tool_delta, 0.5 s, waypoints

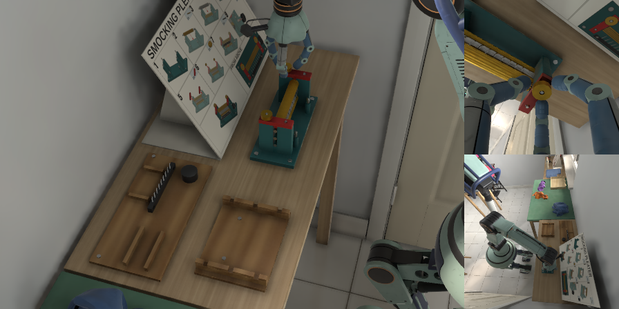R 84 939 1138, 0 100 -1, 28 0 96, 31, tips 0 -24 146, 20 12 147, -20 12 147. Base. Camera 1051, -3 73 68, 100 4 0

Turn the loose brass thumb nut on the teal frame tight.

R500501500499500373500t500500500i500500500m500500500 B500500500
